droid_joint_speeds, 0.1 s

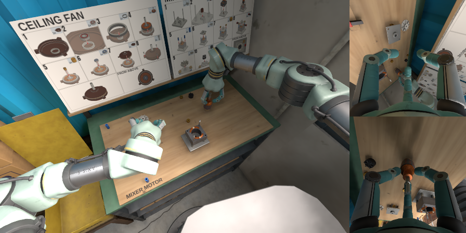R joints 83 10 -100 40 -114 93 3, 654 -138 93, -1 0 -100, -100 1 1, 35, tips 0 -26 147, 22 13 146, -22 13 146. L joints 66 47 -82 139 59 -109 -15, 501 172 195, 74 -6 -67, 51 69 50, 46, tips 0 31 147, 27 -15 146, -27 -15 146. Torso joints 388. Base. Camera 186 145 683, 56 -13 -82, -24 -97 -1

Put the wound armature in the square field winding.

[0.00, 0.01, 0.00, 0.03, 0.00, 0.00, 0.02, 0.75, 0.000, 0.000, 0.000, 0.000, 0.000, 0.000, 0.000, 0.000, 0.000, 0.00, 0.00, 0.00, 0.00, 0.00, 0.00, 0.00, 0.68, 0.000, 0.000, 0.000, 0.000, 0.000, 0.000, 0.000, 0.000, 0.000, 0.000, 0.000, 0.000, 0.00]
